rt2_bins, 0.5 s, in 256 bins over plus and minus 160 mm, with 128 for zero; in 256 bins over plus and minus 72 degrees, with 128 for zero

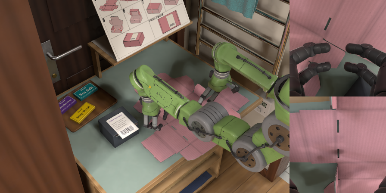R 523 -75 52, 0 1 -100, -1 100 1, 126, tips 18 -101 127, 18 101 130, -18 100 130, -18 -99 131. L 597 178 41, -13 -18 -97, -45 89 -11, 22, tips 18 19 131, 18 -19 130, -18 -19 131, -18 19 131. Base. Camera -138 783 1140, 57 -42 -71, -62 -78 -4

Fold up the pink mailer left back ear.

0 128 128 128 128 128 128 0 128 128 128 128 128 128 128 128 128 128 128 128 128 131 103 126 128 128 210 128 128 128 128 128 128 128 128 128 128 128 128 128 128 128
